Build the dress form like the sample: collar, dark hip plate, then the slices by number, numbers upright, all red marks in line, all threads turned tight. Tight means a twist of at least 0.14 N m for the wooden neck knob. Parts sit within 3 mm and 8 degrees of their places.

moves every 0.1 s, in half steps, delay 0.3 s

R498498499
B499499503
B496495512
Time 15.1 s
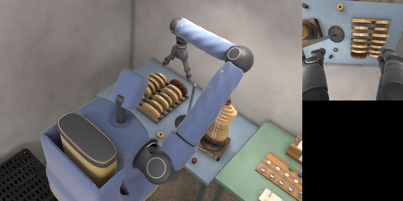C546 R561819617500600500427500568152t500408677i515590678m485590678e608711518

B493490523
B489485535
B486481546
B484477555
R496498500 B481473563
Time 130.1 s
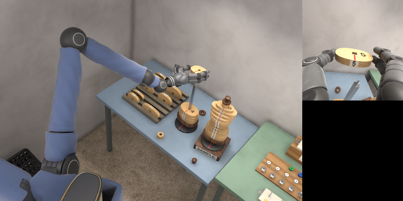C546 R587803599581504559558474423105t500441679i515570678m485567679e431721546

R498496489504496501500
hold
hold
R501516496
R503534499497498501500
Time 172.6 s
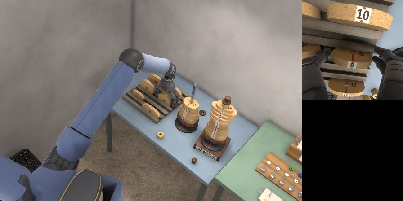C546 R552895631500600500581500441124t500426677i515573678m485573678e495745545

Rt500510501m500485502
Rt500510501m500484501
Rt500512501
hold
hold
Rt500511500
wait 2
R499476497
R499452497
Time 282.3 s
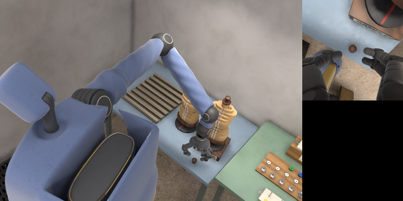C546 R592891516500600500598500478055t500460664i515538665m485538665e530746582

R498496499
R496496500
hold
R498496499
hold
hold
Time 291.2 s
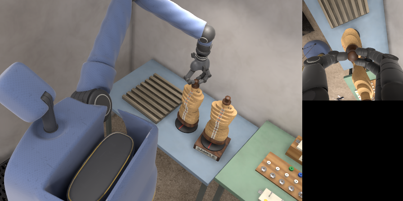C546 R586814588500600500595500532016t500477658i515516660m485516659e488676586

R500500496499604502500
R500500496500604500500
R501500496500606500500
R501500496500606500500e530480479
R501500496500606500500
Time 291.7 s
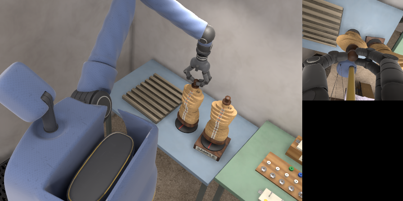C546 R586814588500600500582500443016t500477658i515516660m485516659e493668581

R501500496500606500500
R501500496500606500500
R502500494500606500500e534478473
R502500494500606500500
R501500496500606500500
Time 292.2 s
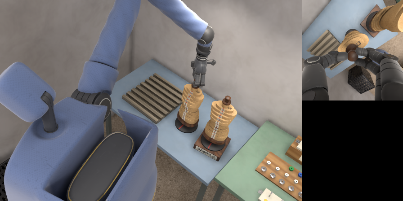C546 R586814588500600500499500400016t500477658i515516660m485516659e499658574

R502500494500606500500
R502500494500606500500e540484468
R502500494500606500500
R502500494500606500500
R502500494500608500500e549488463
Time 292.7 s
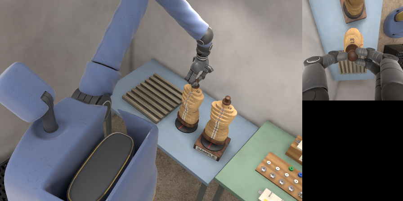C546 R586814588500600500417500444016t500477658i515516660m485516659e507649564

R502500494500610500500
R502500494500612500500e549492461
R502500494500612500500
R502500494500612500500
R502500494500610500500e554500461
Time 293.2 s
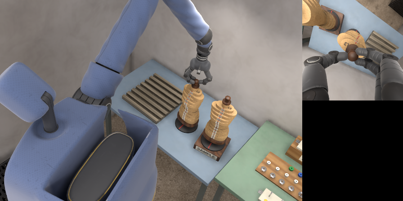C546 R586814588500600500407500538016t500478658i515517660m485516659e517643553

R502500494500610500500
R502500494500612500500e554508461
R502500494500612500500
R502500494500606500500
R502500494500578500500e539514477
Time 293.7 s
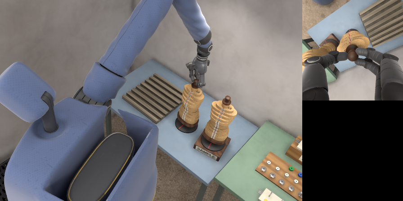C546 R586814588500600500483500599016t500478658i515517660m485516660e530639539

R504500495500546500500
R501500496500528500500
R501500496500522500500
R502500494500522500500
R502500494500522500500
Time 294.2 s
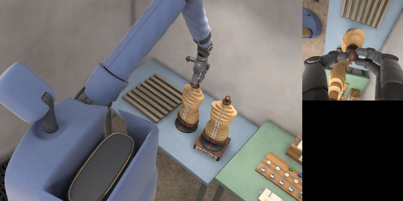C546 R586814588500600500550500586016t500478658i515517660m485516659e540640529

R502500494500522500500
R504500495500522500500e548524469
R501500496500522500500e582538439
R504500495500522500500e595550427
R505500493500516500500e570544452
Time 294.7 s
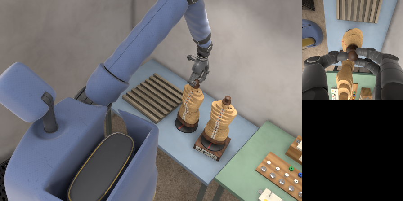C546 R586814588500600500566500575016t500478658i515517660m485516659e543640526

Re534528485
hold
hold
hold
hold
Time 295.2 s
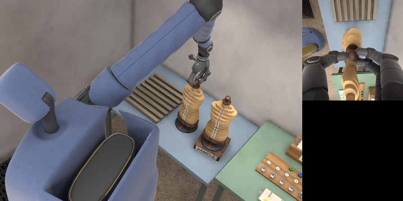C546 R587814588500600501575500566016t500478658i515517660m485516659e559647511

R503498493500504500500t500508496i500492496m500494498e515518499
Rt500502499i500497499m500498499e525524490
R502498494500498500500t500499500i500501500m500501500
R502496494500484500500t500498500i500502500m500502500
R500498496500450500500t500497500i500503500m500504500
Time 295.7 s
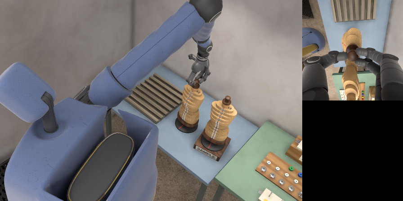C546 R586814588500600500576500565017t500477658i515517660m485516660e560647510

R497496497500414500500t500496500i500504499m500506500
R496496499501396498500t500493500i500509499m500510500
R496496499501394498500t500497500i500509499
R496496499500392500500i500506499e453490559
R496498499500390500500i500501500
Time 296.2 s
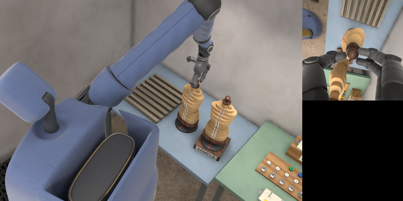C546 R587814588500600500541500591027t500472659i515523661m485521660e558646512

R497498501501390498500
R498496499501390498500i500498500
R499496497500388500500i500499500
R496496499500388500500e450506562
R496498499500390500500
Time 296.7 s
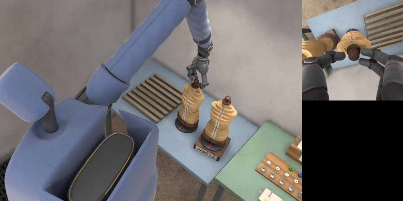C546 R587814588500600500445500583036t500470659i515529660m485528660e545640524

R496496499501390498500
R497496501501390498500
R498498499500392500500
R499498497500394500500
R497498497500394500500
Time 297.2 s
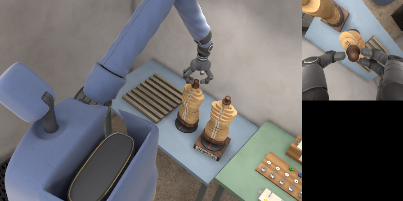C546 R587814588500600500400500496036t500470659i515528660m485528660e531639538

R497496497500394500500e459526557
R499496497500396500500
R498498499500396500500
R498498499500394500500
R499498497500394500500
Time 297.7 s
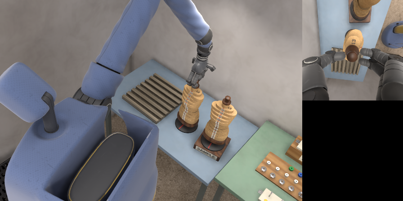C546 R587814588500600500448500414036t500470659i515528660m485528660e518642551

R499496497502394501500
R497498497502394501500
R499496497500394500500
R499498497500394500500
R501498498500394500500
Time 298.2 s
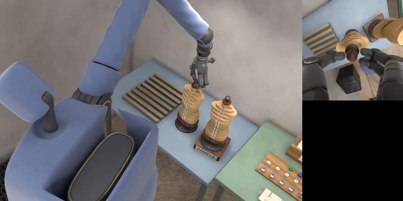C546 R587814588500600500542500409036t500470659i515528660m485528660e508648563

R501498498500394500500
R499498497500394500500
R499498497500396500500
R499498497500398500500
R499496497500400500500
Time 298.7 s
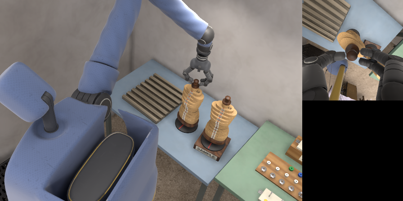C546 R587814588500600500599500485036t500470659i515528660m485528660e499657573

R499498497500432500500
R501498498502472501500
hold
hold
R501498498500504500500t500503500i500498500m500498500
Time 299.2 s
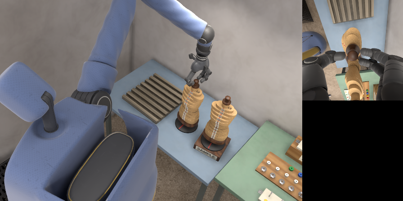C546 R586814588501600500581500559036t500470659i515528660m485528660e493666580

R500500500500506500500t500505500i500495500m500495500
R498500499500506500500
R498498499500506500500t500503500i500495500m500495500
R501496498500506500500t500498500i500495500m500495500
R501496498500506500500i500495500m500495500
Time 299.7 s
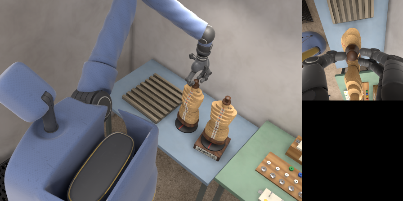C546 R587814588500600500582500557029t500473659i515526660m485525660e494666580

R501498498500506500500i500495500m500495500
R499498497500506500500t500499500i500495500m500495500
R499498497500506500500i500495500m500495500
R499498497500510500500i500500501m500499500
R500500496500522500500t500506499i500499499m500499499
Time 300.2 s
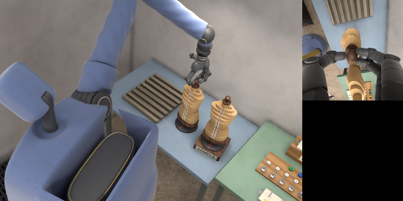C546 R587814588500600500585500553023t500472659i515518660m485518660e494665580

R500500496500536500500t500511496i500495497m500495497
R500500496500562500500t500514494i500491495m500491495
R500498496500588500500t500511495
R501498496502602501500i500491496m500491496
R501498496502606501500t500512495i500490496m500490496
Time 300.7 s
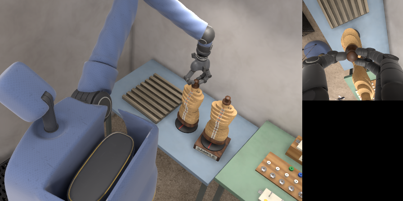C546 R587815588500600500594500533018t500475658i515516660m485516659e495664578

R500496496500606500500t500513494i500489496m500490496
R500498496500606500500
R500498496500608500500i500489495
R500498496500608500500e537484471
R500498496500606500500
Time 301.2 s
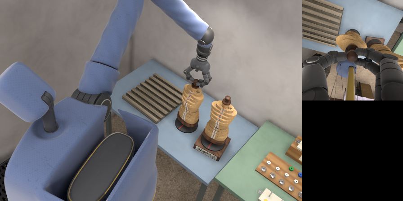C546 R586815588500600500582500443017t500476658i515516660m485515659e502655570

R500498496500606500500
R501498496500608500500
R501498496500608500500
R500498496500608500500
R501498496500606500500
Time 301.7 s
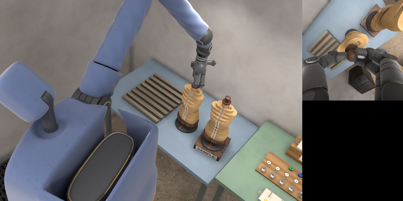C546 R586815588500600500498500400017t500476658i515515660m485515659e511647560

R501498496502606501500
R501498496502608501500e549498463
R501498496500608500500
R501498496500608500500
R501498498500608500500
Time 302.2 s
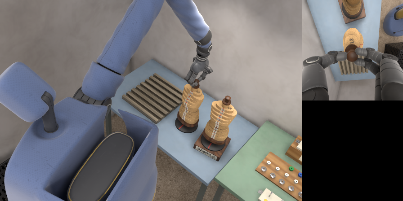C546 R586815588500600500415500447017t500476658i515515660m485515659e522641547

R501498496500606500500
R501498496500606500500
R501498496500606500500e552516465
R501498496500608500500
R501498496500608500500
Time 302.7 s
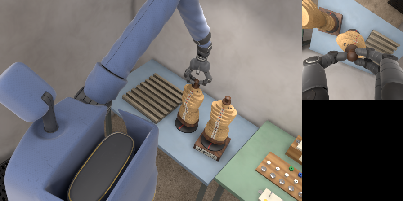C546 R586815588500600500409500542017t500476658i515516660m485515660e535639535

R501498496500608500500e552524466
R501498496500606500500
R501498496500606500500
R501498496500608500500e549534468
R502498494500608500500
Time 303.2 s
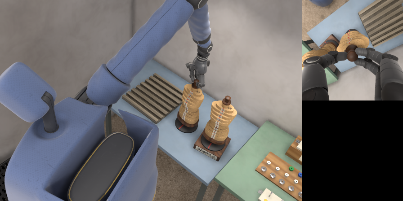C546 R586815588499600500485500599017t500476658i515516660m485515660e548642522

R500498496500602500500
R499498497500566500500
R501498498500526500500
R499498497
hold
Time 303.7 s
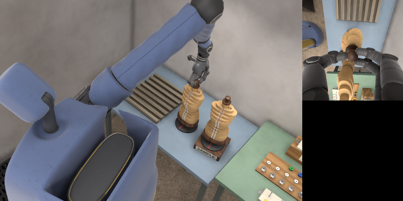C546 R586815588499600500571500570017t500476658i515516660m485515660e561648510

hold
R501498496500502500500t500509496i500492497m500493497
R501498496500504500500t500503499i500497499m500498499
R499498497501498498500t500499500i500501500m500501500
R499498497501482498500t500498500i500502500m500502500
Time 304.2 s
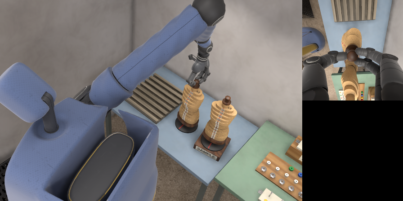C546 R587815588499600500575500566017t500476658i515516660m485515660e562649508

R499498497500446500500t500497500i500503500m500503500e477492538
R498496499500412500500t500496500i500504499m500506500
R496496500501394498500t500493500i500510499m500511500
R494498500501388498500t500498500i500510499
R494496500500388500500i500506500e448488561
